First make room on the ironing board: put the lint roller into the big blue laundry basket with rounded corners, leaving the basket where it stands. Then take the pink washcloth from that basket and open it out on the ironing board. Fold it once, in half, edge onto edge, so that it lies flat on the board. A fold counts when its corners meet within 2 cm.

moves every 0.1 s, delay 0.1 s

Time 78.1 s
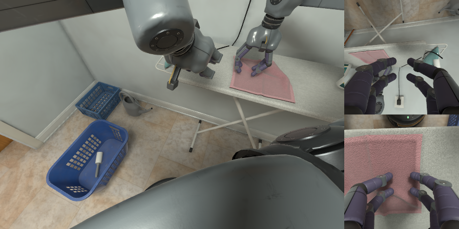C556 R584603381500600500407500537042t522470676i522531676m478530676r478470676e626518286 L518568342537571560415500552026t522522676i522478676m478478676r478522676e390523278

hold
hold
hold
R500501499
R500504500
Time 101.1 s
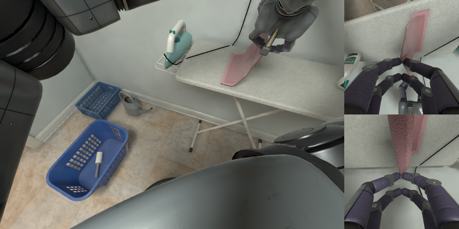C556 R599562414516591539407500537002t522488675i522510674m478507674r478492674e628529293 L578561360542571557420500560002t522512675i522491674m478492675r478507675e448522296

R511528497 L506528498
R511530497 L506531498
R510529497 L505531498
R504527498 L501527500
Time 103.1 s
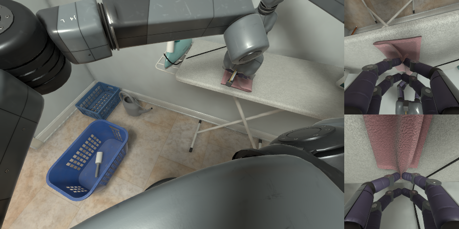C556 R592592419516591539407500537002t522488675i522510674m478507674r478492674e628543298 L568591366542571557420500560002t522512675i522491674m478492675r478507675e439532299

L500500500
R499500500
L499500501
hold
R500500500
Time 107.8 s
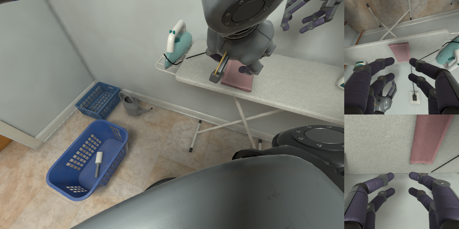C556 R614559391516590540407500536036t522473676i522528676m478527676r478473676e631520265 L542558335542571557420500560036t522527676i522473676m478473676r478528676e409515286

hold
hold
hold
hold
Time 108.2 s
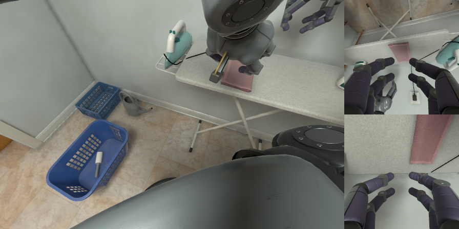C556 R614559391516590540407500536036t522473676i522528676m478527676r478473676e631520265 L542558335542571557420500560036t522527676i522473676m478473676r478528676e409515286

done
